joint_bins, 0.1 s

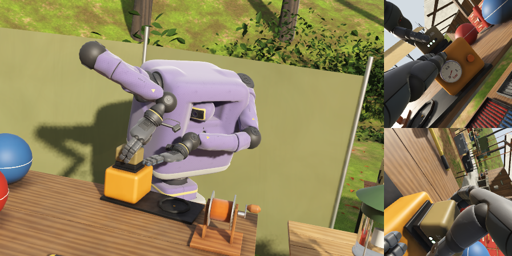R joints -22 121 23 131 73 -98 102, 396 -441 162, -34 -27 -90, 61 -79 1, 83, tips 17 -11 104, 26 92 106, 7 92 106. L joints 65 -17 -92 83 9 -40 53, 358 -317 47, 18 -46 -87, -33 80 -50, 32, tips 51 -88 63, 26 -136 76, 7 -136 76. Torso joints 249. Camera 1522 -1033 617, -78 57 -27, 56 82 12

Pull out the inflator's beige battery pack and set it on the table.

128 128 128 128 128 128 128 211 128 133 128 128 123 128 128 123 128 128 128 128 129 128 128 128 53 128 128 128 128 129 129 128 129 129 128
